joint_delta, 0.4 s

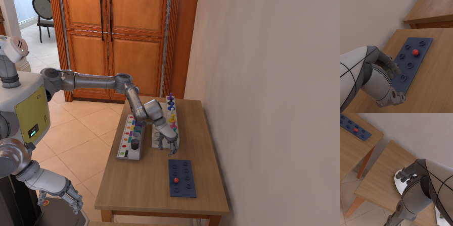R joints -15 89 38 130 -97 78 -143, 407 -388 226, 0 0 -100, 100 0 0, 104, tips 9 -10 133, 25 112 135, 7 113 135, -11 113 131. L joints 71 45 -69 100 56 -60 47, 728 79 97, -1 0 -100, -89 46 1, 41, tips 14 -22 134, 25 -79 136, 6 -79 135, -11 -43 71. Torso joints 706. Base. Camera 728 -884 908, 0 86 -52, 99 6 10

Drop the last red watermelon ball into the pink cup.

R500500501500501500500500 L548355477323500522481501t500500500i500500500m500500500r500500499 B500500500
